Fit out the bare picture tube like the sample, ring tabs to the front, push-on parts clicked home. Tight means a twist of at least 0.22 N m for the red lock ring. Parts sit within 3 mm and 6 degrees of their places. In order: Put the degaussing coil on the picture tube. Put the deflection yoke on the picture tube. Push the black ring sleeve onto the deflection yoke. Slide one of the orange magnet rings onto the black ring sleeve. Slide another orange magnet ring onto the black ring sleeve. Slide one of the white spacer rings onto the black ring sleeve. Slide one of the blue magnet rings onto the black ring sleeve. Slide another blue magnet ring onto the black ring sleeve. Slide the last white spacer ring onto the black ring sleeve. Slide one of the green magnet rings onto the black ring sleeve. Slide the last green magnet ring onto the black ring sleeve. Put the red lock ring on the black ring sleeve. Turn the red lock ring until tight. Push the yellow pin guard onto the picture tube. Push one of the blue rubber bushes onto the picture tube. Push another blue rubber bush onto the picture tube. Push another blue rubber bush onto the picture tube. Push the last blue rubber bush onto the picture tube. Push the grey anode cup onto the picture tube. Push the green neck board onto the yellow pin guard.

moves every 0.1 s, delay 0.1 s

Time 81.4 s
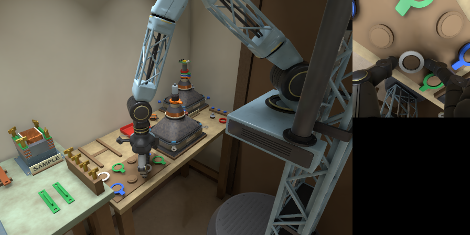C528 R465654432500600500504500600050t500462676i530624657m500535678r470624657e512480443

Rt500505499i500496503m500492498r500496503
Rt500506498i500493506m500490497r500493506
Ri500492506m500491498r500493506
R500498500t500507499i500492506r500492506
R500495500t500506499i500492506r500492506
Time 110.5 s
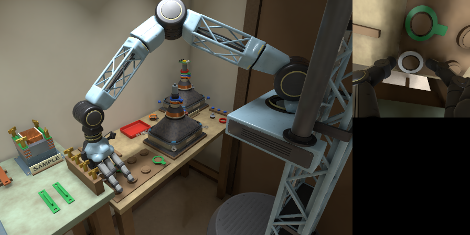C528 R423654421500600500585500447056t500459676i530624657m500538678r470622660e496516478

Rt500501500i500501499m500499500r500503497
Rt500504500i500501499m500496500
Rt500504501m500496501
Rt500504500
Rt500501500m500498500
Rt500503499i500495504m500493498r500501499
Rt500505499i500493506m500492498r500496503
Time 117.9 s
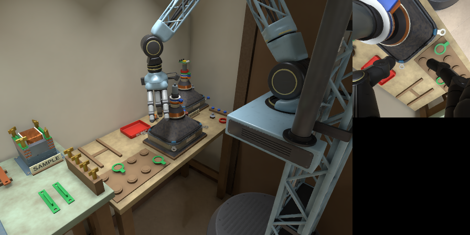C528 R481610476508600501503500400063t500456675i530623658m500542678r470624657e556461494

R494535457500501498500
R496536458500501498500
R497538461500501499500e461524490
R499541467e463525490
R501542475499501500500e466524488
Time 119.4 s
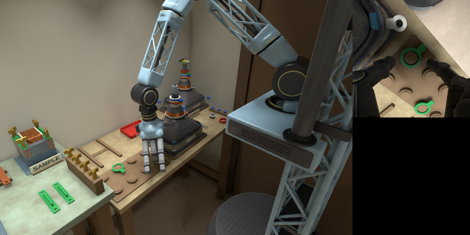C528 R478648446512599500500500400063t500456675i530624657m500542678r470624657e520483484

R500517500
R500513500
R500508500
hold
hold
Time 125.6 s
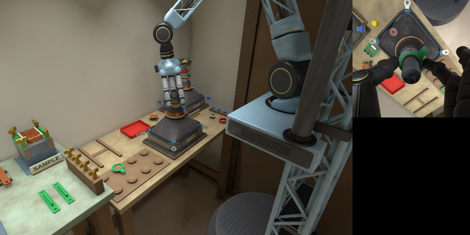C528 R498597492515599500504499400046t500464676i530595676m500533678r470595676e574453492

Rt500500499m500501500
R500498500t500499500
R499490500500501500500t500495500i500502499m500505500r500502499
R495483500500504500500t500491500i500515492m500508500r500515492
R485483499500512500500t500493500i500517491r500518489
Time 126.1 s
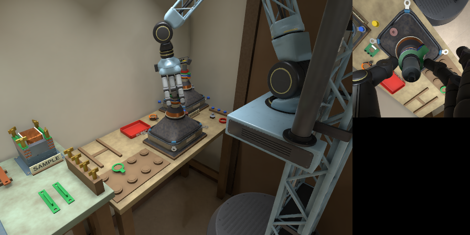C528 R498596492515599500503499400050t500462676i530595676m500535678r470595676e575452491

R474489498500521500500t500496500i500516490m500504500r500516490e487506505
R467497495500528500500t500499500i500516489r500515489
R467503491500532501500i500513490r500512491
R469507486501533501500i500510492r500510492
R471509483501533502500
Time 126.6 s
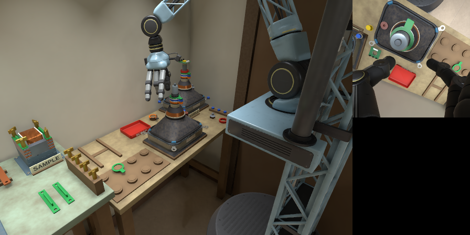C528 R484591490514599494463499407063t500456676i530621661m500542678r470619662e568455492

R473512481501533502500i500504496
R476514480502533502500
R477515478502533502500
R479516477502533502500
R480518477503533502500
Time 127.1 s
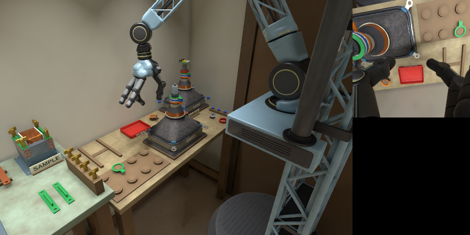C528 R469598480506599490415500447063t500456676i530622660m500542678r470624657e556458487

R481519476503533501500
R481520475502533501500
R482521475502534501500
R483522475503534501500
R483522474503533500500
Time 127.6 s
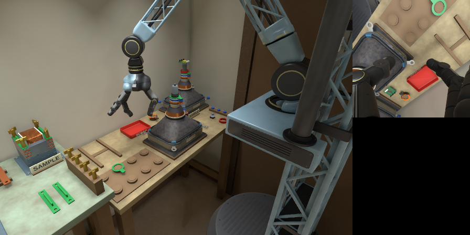C528 R458609467500600492400500508063t500456676i530622660m500542678r470624657e542461476

R482523474503533500500
R482524474502533500500
R483524473502533499500
R483524474502533499500
R483525474502533499500
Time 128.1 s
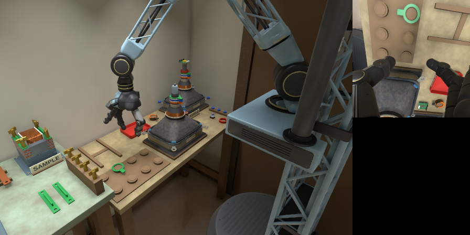C528 R447623452499600498429501570063t500456676i530622660m500542678r470624657e524469456

R484526474502533499500
R484527474501533500500
R484528474501532500500e478523470
R486528478501528500500
R489527482500522500500
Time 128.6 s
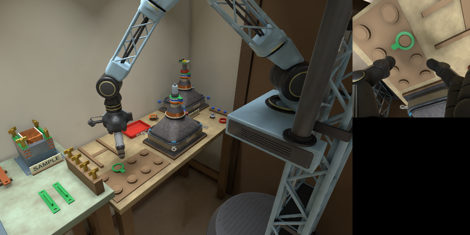C528 R438638438501600500483500599063t500456676i530622660m500542678r470624657e511481439

R494522489500513501500
R498519496500506501500
R500517499
R500517500
R500516500
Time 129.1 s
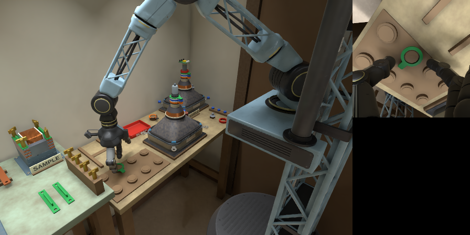C528 R435650434501600500501500600063t500456676i530622660m500542678r470624657e505489435

R501514500
R501508501
hold
R500499500
hold
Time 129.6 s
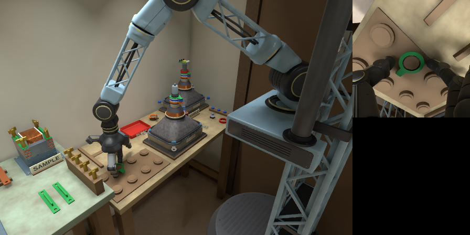C528 R435654434500600500500500600063t500456676i530622660m500542678r470624657e503491435

Rt500501500i500503497m500499500
Rt500505500m500495500
Rt500508500m500492500
Rt500501500m500499500
Rt500504499i500502498m500494499r500497502
Rt500501500i500504496m500499500r500501500
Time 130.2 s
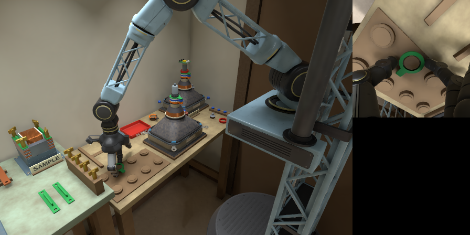C528 R435654434500600500500500600051t500461675i530620661m500535677r470623658e503491435

Rt500504500m500496500
Rt500504501m500497501
Rt500504500
Rt500501500i500504496m500498500
Rt500503499i500502499m500493498r500495504
Rt500504499i500497503m500491497r500493506
Rt500506499i500493505m500490498r500493506
R500498500i500492506r500492506
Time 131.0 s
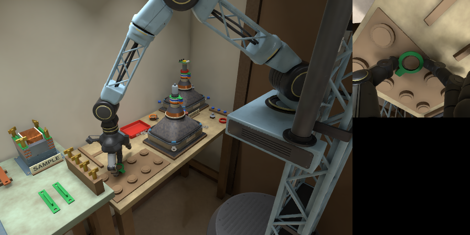C528 R435654434500600500500500600046t500463676i530619662m500533678r470620661e503491435

R500495500i500492506r500492506
R501488501t500506499i500492505r500492506
R503482503i500492505r500492505
R509473508i500494504r500492505
R515466514i500493504r500492505
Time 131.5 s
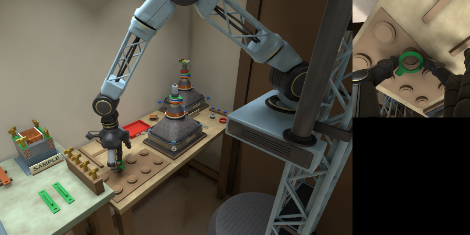C528 R436648435500600500500500600046t500463676i530606671m500533678r470608669e506488435

R521461520500499500500r500492505
R524460524i500497501r500492504
R526461526i500497501r500495502
R527462526500499499500
R528462526i500496502r500497501
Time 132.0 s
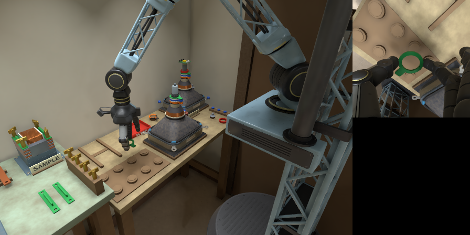C528 R449627446499600500499500600046t500463676i530600674m500533678r470597675e521471441

R527462526i500496502
R527462527
R528463527500499499500
R528463528
R529463528500499499500
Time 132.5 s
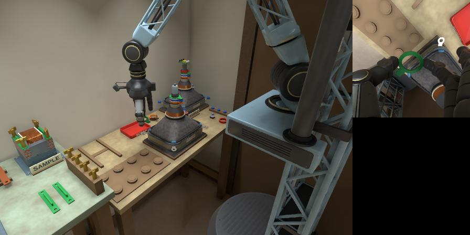C528 R464607460499600500498500600046t500463676i530596676m500533678r470595676e541456447

R528464527
R528464528
R528464528500499499500
R529465528
R530466529
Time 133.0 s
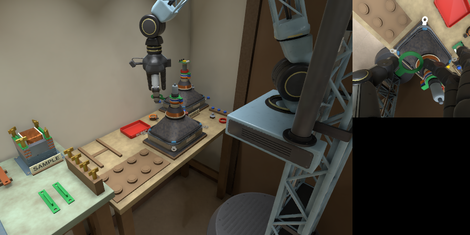C528 R480587475499600500496500600046t500463676i530596676m500533678r470595676e564445450

R530469530500499499500
R530478530
R528489527
R520504520
R512517513
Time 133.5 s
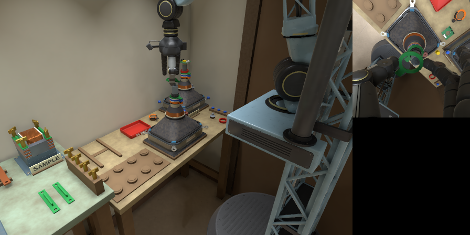C528 R496576490500600499495501600046t500463676i530596676m500533678r470595676e581440450

R505527506
R502530501
R500527500
R500521500
R500511500
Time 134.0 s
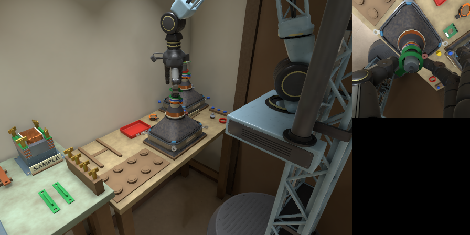C528 R498591492501600500495500600046t500463676i530596676m500533678r470595676e573443454

R500503500
hold
hold
R500500500t500510498i500502499m500485496r500502499
R501501501500501500500t500515496m500478493
R501504501i500501499r500501500
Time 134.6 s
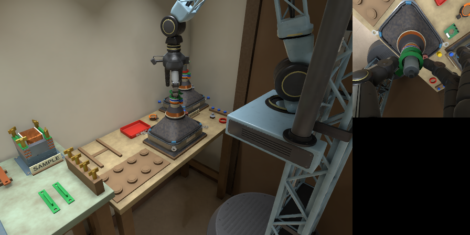C528 R498592493500600500496500600045t500464676i530597676m500532678r470596675e572443454

R500507501t500515496i500499500r500499500
R500510500m500479494r500498501
R500512500i500498501
R500508500
hold
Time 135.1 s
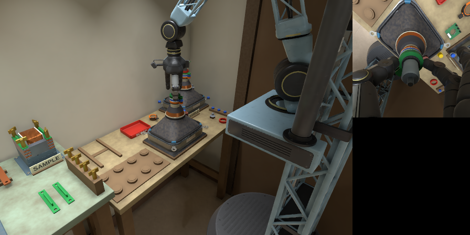C528 R498597493500600500496500600044t500465675i530595676m500532678r470595676e569444455

R501500500t500513497m500480494
hold
Rt500510498m500485496
Rt500503499m500495499
R500499500t500499500m500501500
hold
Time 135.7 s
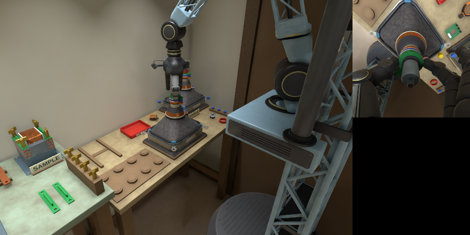C528 R498596493500600500496500600046t500464676i530594676m500533678r470595676e569444455

Rt500499500
Rt500499500m500501500
R500498500t500497500m500502500
R502490500500499500500t500493500i500510495m500508500r500510495
R505482500500498500500t500492500i500517491r500519489
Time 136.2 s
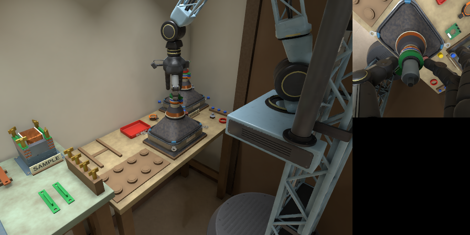C528 R498595493500600500496500600053t500461676i530596676m500537678r470596675e571443455

R514482501500493500500t500495500i500517491r500520488
R524488503500486500500i500516489m500502500r500519487
R534500509500479500500i500514490
R540510516500475500500i500511491r500509493
R542520523500474500500i500508494
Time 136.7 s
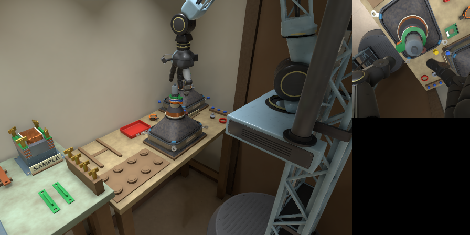C528 R511591495500600500471500596063t500456676i530619662m500542678r470621660e581441453

R541526526500473500500
R539529527500473500500
R538530528500474499500r500501499
R537531528500474499500i500502498
R536532527500475500500
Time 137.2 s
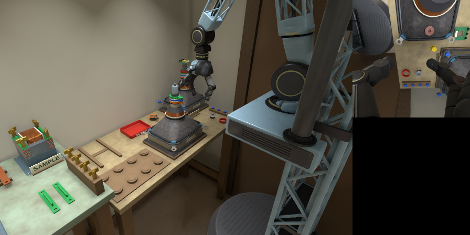C528 R534607511500600499425500566063t500456676i530623659m500542678r470624657e579443464

R534532526501476500500
R533531525501477500500
R532530524501478500500
R531529524501479500500
R531530524500478500500
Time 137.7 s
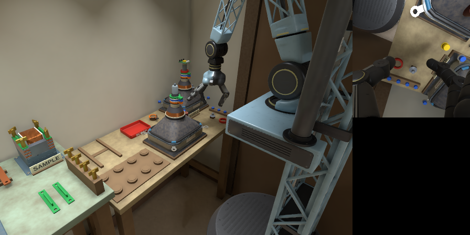C528 R553624524500600500404500529063t500456676i530623659m500542678r470625657e577449485

R531532525500478500500
R531534525501478500500
R529535523501479500500
R524533519501483500500
R515529512501490500500
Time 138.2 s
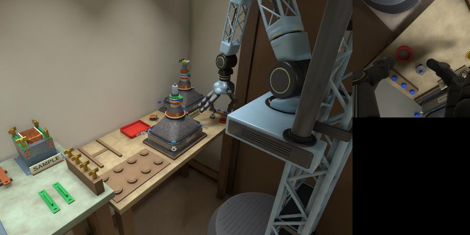C528 R567641535500600500400500492063t500456676i530623659m500542678r470625657e581459506

R506521505501496500500
R502510501
hold
R500499499
hold
